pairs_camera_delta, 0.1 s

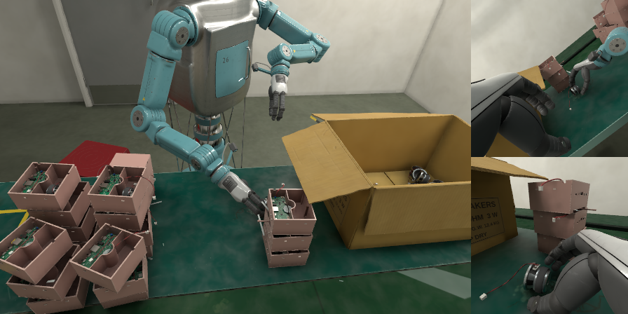R 76 142 872, 69 53 49, 28 43 -86, 55, tips 15 12 124, 21 81 125, 4 82 125. L 133 -149 999, -12 93 34, -10 -35 93, 50, tips 15 -14 124, 21 -79 126, 4 -79 125. Camera 671, 3 -79 -62

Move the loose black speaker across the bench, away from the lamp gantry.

R: position x=+2 y=+1 z=+1 rotation rx=+0.0 ry=+0.0 rz=+0.0 grip=-1 thumb thumb_x=+0 thumb_y=+0 thumb_z=+0 index index_x=+0 index_y=+0 index_z=+0 middle middle_x=+0 middle_y=+0 middle_z=+0 | L: position x=+0 y=+0 z=+0 grip=+1 thumb thumb_x=+0 thumb_y=+0 thumb_z=-1 index index_x=+0 index_y=+0 index_z=+0 middle middle_x=+0 middle_y=+0 middle_z=+0
